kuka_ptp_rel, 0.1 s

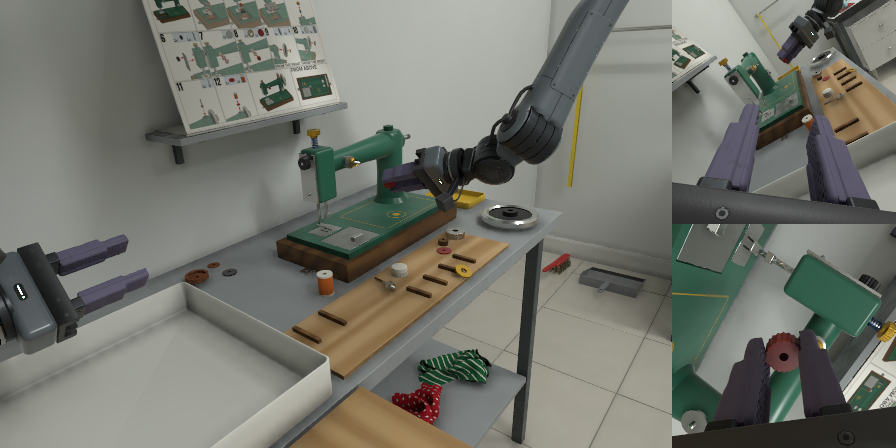R joints -39 30 -43 84 47 29 80, 190 -229 172, 94 19 -27, 8 67 74, 25. L joints 2 51 -84 49 62 93 -156, 153 327 225, 1 -100 0, -72 -1 -69, 38. Torso joints 690. Base. Camera -373 507 449, 66 -66 -36, -73 -68 -7

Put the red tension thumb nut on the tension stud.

R: PTP_REL {A1 0.47, A2 -3.04, A3 1.22, A4 -2.57, A5 2.44, A6 3.48, A7 0.17}
R: GRIP(19.4)
L: PTP_REL {A1 -0.03, A2 0.02, A3 0.05, A4 -0.01, A5 -0.03, A6 0.03, A7 -0.02}
